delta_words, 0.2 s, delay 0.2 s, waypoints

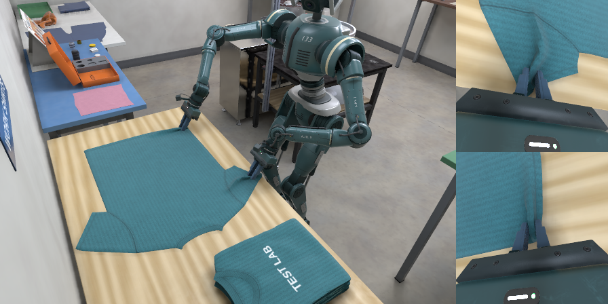R -205 934 1398, -44 86 -25, -48 0 88, 16. L 121 934 1051, -45 86 -25, -49 -1 87, 15. Base. Camera 1751, 1 61 79, 100 -2 0

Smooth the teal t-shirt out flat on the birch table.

R right 4 down 2 near 6 tipaway 0 close 8 L right 1 down 2 tipright 1 close 8 B500500500
